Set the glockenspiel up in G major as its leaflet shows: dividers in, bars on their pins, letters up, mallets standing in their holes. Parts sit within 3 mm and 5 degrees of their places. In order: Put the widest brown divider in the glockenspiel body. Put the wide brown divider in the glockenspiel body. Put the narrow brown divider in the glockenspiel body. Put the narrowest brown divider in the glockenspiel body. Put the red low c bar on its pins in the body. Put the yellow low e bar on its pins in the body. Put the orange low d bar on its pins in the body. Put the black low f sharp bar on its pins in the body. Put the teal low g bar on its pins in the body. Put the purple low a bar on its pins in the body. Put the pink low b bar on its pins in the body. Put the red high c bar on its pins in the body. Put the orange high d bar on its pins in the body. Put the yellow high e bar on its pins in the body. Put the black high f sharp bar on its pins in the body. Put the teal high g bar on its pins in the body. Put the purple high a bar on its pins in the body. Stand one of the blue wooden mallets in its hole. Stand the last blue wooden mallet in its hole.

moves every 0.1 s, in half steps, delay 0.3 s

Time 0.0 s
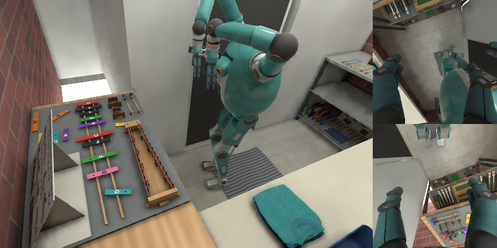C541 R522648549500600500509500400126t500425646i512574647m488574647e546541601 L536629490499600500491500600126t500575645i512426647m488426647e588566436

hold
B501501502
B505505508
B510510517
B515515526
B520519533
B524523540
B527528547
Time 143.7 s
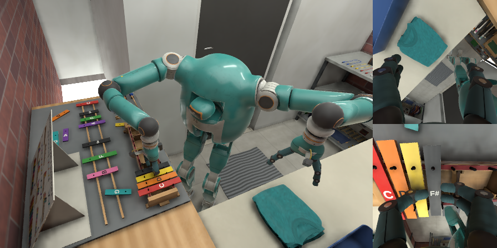C541 R477691396503600501457500590022t500480630i512519631m488518631e427633452 L599641363500600499412500547126t500575645i512426647m488426647e660601402

R500490500
R500478500500502500500
R499464502500506500500
R495454503500512500500
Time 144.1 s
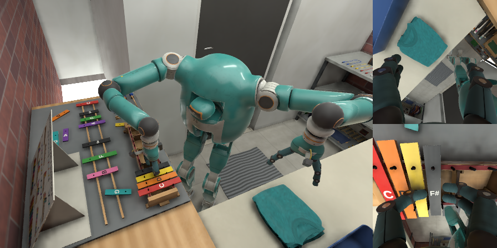C541 R477690396503600501457500590027t500477630i512521631m488521631e427633452 L599641363500600499412500547126t500575645i512426647m488426647e660601402

R480464512499516502500
R461482522499520502500
R440494533500524500500
R422498542500530500500
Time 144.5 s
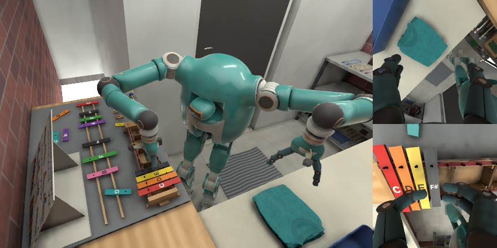C541 R477682396503600501463500593027t500477630i512521631m488521631e426629452 L599641363500600499412500547126t500575645i512426647m488426647e660601402

R412500548500534500500
R407500550499534502500
R405502550500534503500
R405500550500534503500
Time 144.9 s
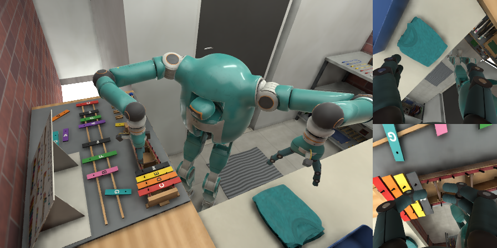C541 R462681404503600500483501599027t500477630i512521631m488521631e419627463 L599641363500600499412500547126t500575645i512426647m488426647e660601402

R405500550502536501500
R405500550502536501500e488470579
R405500550500534503500
R405500550500534503500
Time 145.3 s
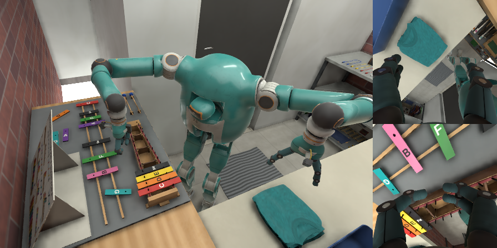C541 R441681415501600499509501600027t500477630i512521631m488521631e412624483 L599641363500600499412500547126t500575645i512426647m488426647e660601402

R406502551500534500500
R405500550500534503500
R403500546500536503500
R403500543502536501500
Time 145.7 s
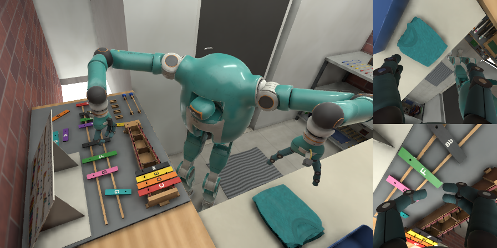C541 R420681427500600499536501593027t500477630i512521631m488521631e410618499 L599641363500600499412500547126t500575645i512426647m488426647e660601402

R399500535502536501500
R397500528500536503500
R395500518500536503500
R393500511502536501500
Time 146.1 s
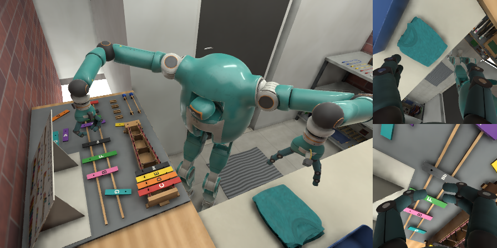C541 R398681437498600500559501581027t500477630i512521631m488521631e411614510 L599641363500600499412500547126t500575645i512426647m488426647e660601402

R392500503502536501500
R393504499502534504500
R409516496502530504500
R429530497502526501500
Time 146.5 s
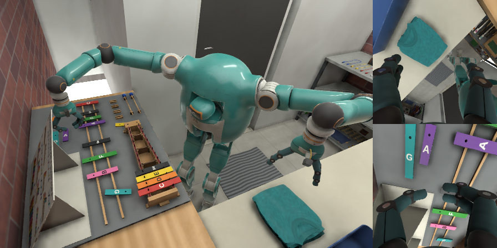C541 R375681441498600501579501561027t500477630i512521631m488521631e410616508 L599641363500600499412500547126t500575645i512426647m488426647e660601402

R454550498502516501500
R477566496500506503500
R490560497
R497542497
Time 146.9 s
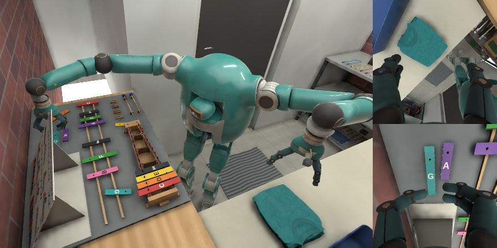C541 R357686441498600503590501543027t500477630i512521631m488521631e410622494 L599641363500600499412500547126t500575645i512426647m488426647e660601402

R501526498
R501514498
hold
R500502500
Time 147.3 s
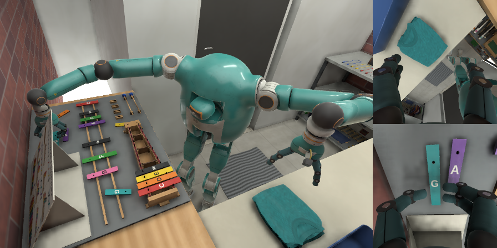C541 R355697440497600503591502542027t500477630i512521631m488521631e411628490 L599641363500600499412500547126t500575645i512426647m488426647e660601402

hold
hold
hold
R500506500
R501514498
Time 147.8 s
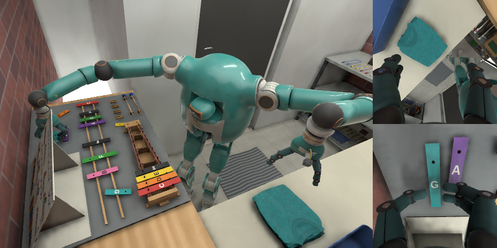C541 R355698440496600503591502542027t500477630i512521631m488521631e411629490 L599641363500600499412500547126t500575645i512426647m488426647e660601402

R500524497500498500500
R500528497
R501522498
R500512500
R500506500
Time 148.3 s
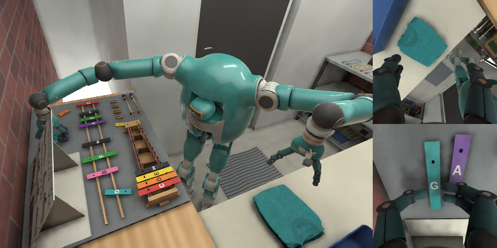C541 R355701440496600503591502542027t500477630i512521631m488521631e411631489 L599641363500600499412500547126t500575645i512426647m488426647e660601402

hold
hold
Rt500506500i500496500m500495500
Rt500507500i500495500
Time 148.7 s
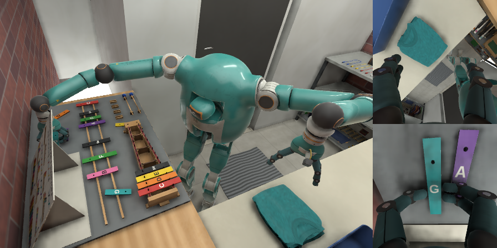C541 R355704440496600503591502542027t500477630i512521631m488521631e411632488 L599641363500600499412500547126t500575645i512426647m488426647e660601402

Ri500495500m500495500
Rt500499500i500495500m500494500
Rt500500498i500499499m500498498
Rt500502497i500498498m500497498
Rt500504497
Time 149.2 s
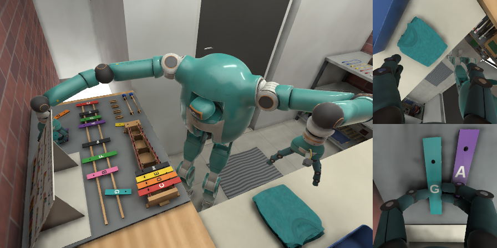C541 R355704440496600503590502543019t500482631i512518631m488518631e411632488 L599641363500600499412500547126t500575645i512426647m488426647e660601402

R500498500t500505498i500497499
R500492500t500505498m500497500
R500484500t500506498i500496499m500496499
R500476500t500506497i500495498
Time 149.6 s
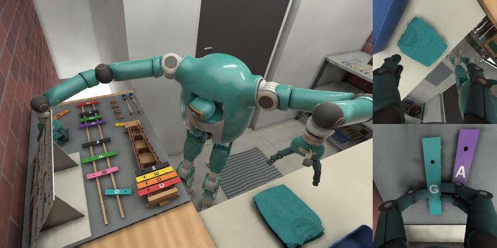C541 R355704440496600503590502543019t500481629i512517630m488517630e411632488 L599641363500600499412500547126t500575645i512426647m488426647e660601402

R500458500500496500500
R500440500500492500500t500507496i500493497m500494497
R504426501500484500500
R512424502500474500500
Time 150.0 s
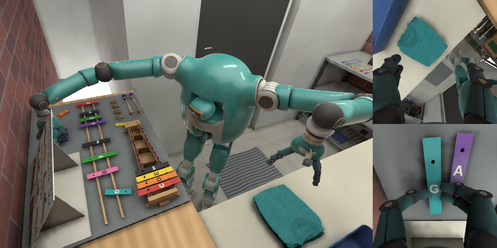C541 R355700440496600503590502543019t500481630i512517631m488517631e411631489 L599641363500600499412500547126t500575645i512426647m488426647e660601402

R530440502500472500500t500509495i500492496m500493497
R551462502500472500500e498464551
R577482502501470498500
R595492502500470497500
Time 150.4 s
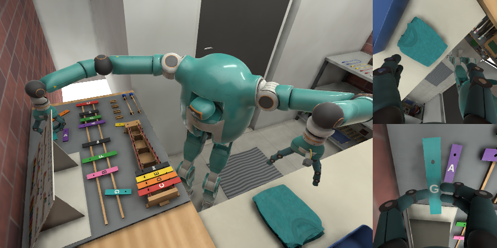C541 R357685440496600502583503556019t500481630i512517631m488517631e410624493 L599641363500600499412500547126t500575645i512426647m488426647e660601402

R604498502500468497500
R605502497500468497500
R604502492500468497500
R604500483500466497500
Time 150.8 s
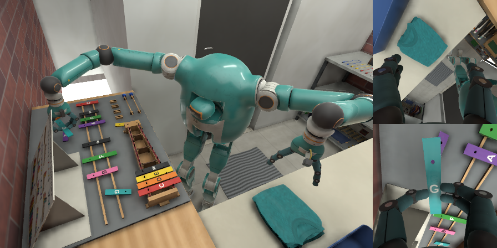C541 R374681440496600501569502573019t500481630i512517631m488517631e410616505 L599641363500600499412500547126t500575645i512426647m488426647e660601402

R602500476501466498500
R600500469501468498500
R598500465500468497500
R598500460500468497500
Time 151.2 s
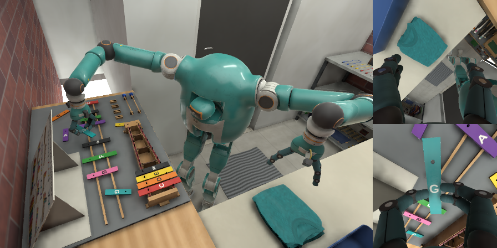C541 R397681438497600500548502588019t500481630i512517631m488517631e411613511 L599641363500600499412500547126t500575645i512426647m488426647e660601402

R596500458498468499500e496516452
R594500457498468499500e498516443
R594500457501468498500e500522435
R596500458501468498500
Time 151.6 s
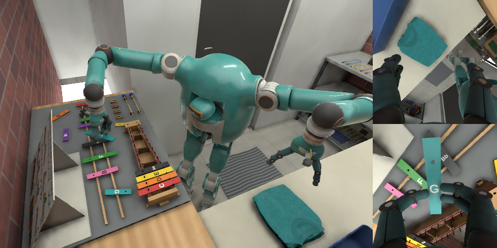C541 R419681429498600499525501597019t500481630i512517631m488517631e410616505 L599641363500600499412500547126t500575645i512426647m488426647e660601402

R596500458500468497500
R595500460500468497500
R596500458501466498500
R594500457500468500500
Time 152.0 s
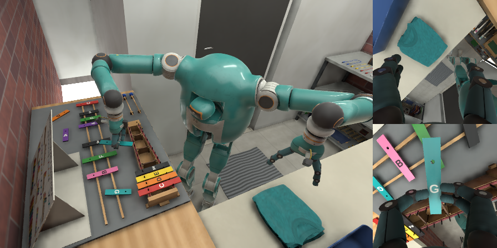C541 R440681420499600499501501600019t500481630i512517631m488517631e410621491 L599641363500600499412500547126t500575645i512426647m488426647e660601402

R593500459500470500500
R588498462501470498500
R574502469501474498500
R555506476498480499500
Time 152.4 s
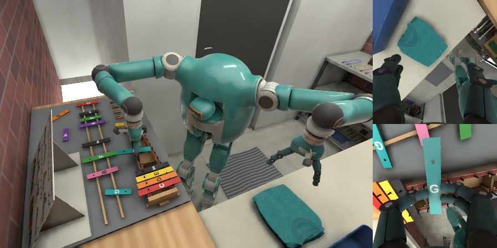C541 R461681411499600499476501597019t500481630i512517631m488517631e415626473 L599641363500600499412500547126t500575645i512426647m488426647e660601402

R533512486498488499500
R515516495
R504514498
R501508498
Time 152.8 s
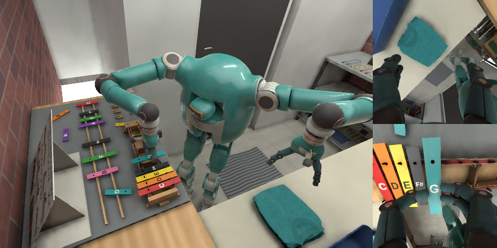C541 R476682404500600500459500591019t500481630i512517631m488517631e422629458 L599641363500600499412500547126t500575645i512426647m488426647e660601402

hold
hold
hold
hold
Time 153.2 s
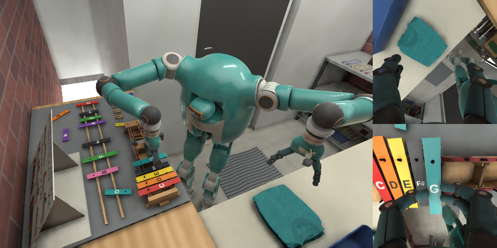C541 R477685404500600500458500591019t500481630i512517631m488517631e423631456 L599641363500600499412500547126t500575645i512426647m488426647e660601402

hold
R500502500
R497504500500498503500
R497508500
R498512499499500502500
R500516500
R500518500
R500518500
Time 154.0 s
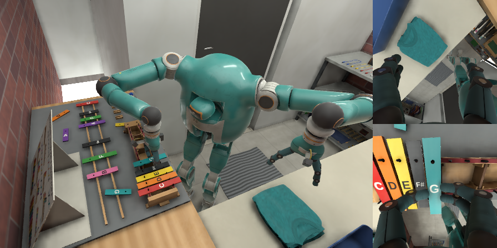C541 R477686404499600500458500591019t500481630i512517631m488517631e423631456 L599641363500600499412500547126t500575645i512426647m488426647e660601402

R500514500t500507497i500493497m500495498
R500508500t500502499i500498499m500498499
Rt500499500i500501500m500501500
Rt500498500i500503500m500503500
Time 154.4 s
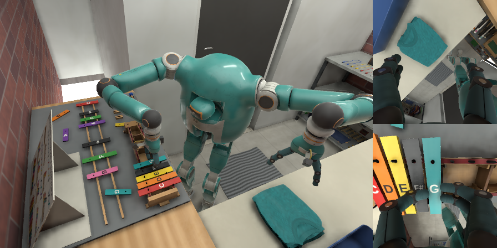C541 R477690404499600499458500591019t500481630i512517631m488517631e424633457 L599641363500600499412500547126t500575645i512426647m488426647e660601402

Rt500496500i500504500m500504500
Rt500496500i500504500m500504500
hold
Rt500498500
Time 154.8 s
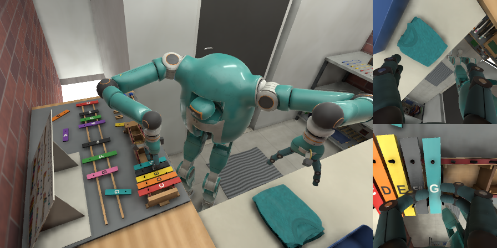C541 R477691404499600499458500591020t500481630i512517631m488517631e424634457 L599641363500600499412500547126t500575645i512426647m488426647e660601402

R500498500t500499500
R500490500t500501500
R499478502t500501500e497480500
R491464508
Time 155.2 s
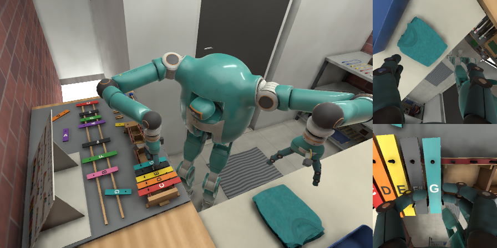C541 R477691404499600499458500591028t500477630i512521631m488521631e424634457 L599641363500600499412500547126t500575645i512426647m488426647e660601402

R480458517
R461470530
R443488546
R428500557
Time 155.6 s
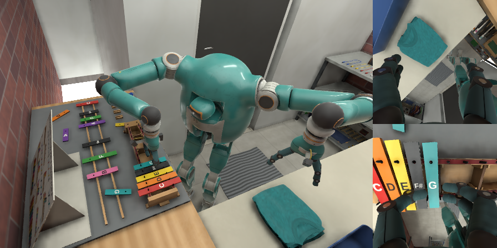C541 R476685405499600499458501591027t500477630i512521631m488521631e423630457 L599641363500600499412500547126t500575645i512426647m488426647e660601402

R419506565
R417508566
R416508568
R417508566
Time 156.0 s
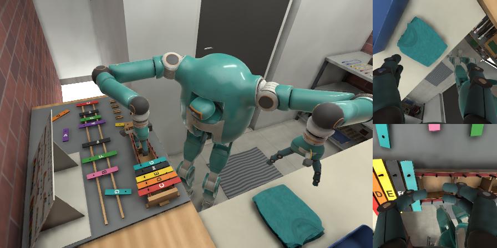C541 R462682416499600499458501591027t500477630i512521631m488521631e415626471 L599641363500600499412500547126t500575645i512426647m488426647e660601402

R417510566
R417508566502500501500
R417508566
R416508565
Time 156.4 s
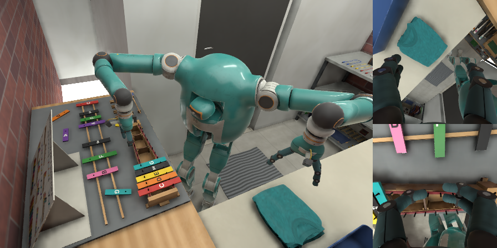C541 R444684430500600499458501591027t500477630i512521631m488521631e410621495 L599641363500600499412500547126t500575645i512426647m488426647e660601402

R416508565501500498500
R417508566
R417508566
R417508566
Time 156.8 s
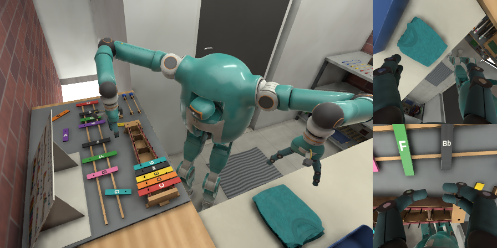C541 R425686445500600499458501591027t500477630i512521631m488521631e412611515 L599641363500600499412500547126t500575645i512426647m488426647e660601402

R417510566
R416510565
R420510563
R435514552
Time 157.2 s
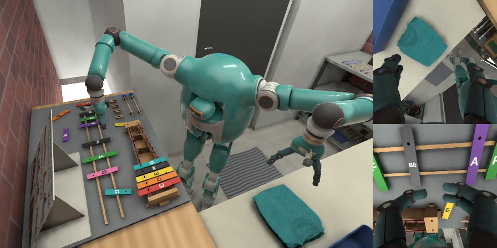C541 R407688460500600499458501591027t500478630i512521631m488521631e417601528 L599641363500600499412500547126t500575645i512426647m488426647e660601402

R449522538
R471530522
R488532511
R496524502
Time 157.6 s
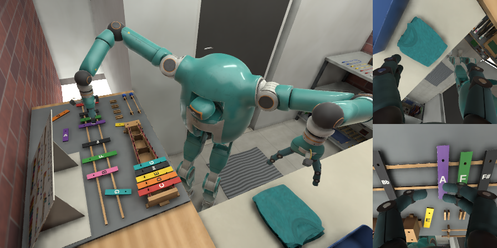C541 R391691473500600499458501591027t500478630i512521631m488521631e421596532 L599641363500600499412500547126t500575645i512426647m488426647e660601402

R500512500
R500504500
hold
hold
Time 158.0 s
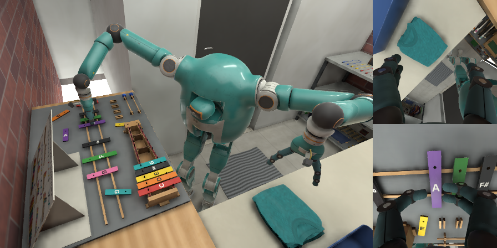C541 R388696475500600499458501591027t500478630i512521631m488521631e420598531 L599641363500600499412500547126t500575645i512426647m488426647e660601402

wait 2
R500508500501500498500
R499514502
R499522502
R497524500
R499520502
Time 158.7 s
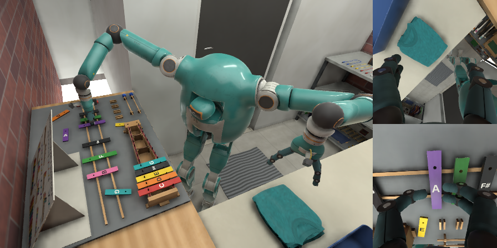C541 R388698475500600500458500591027t500478630i512521631m488521631e419599531 L599641363500600499412500547126t500575645i512426647m488426647e660601402

R499512502
hold
hold
Rt500504500i500495500m500495500
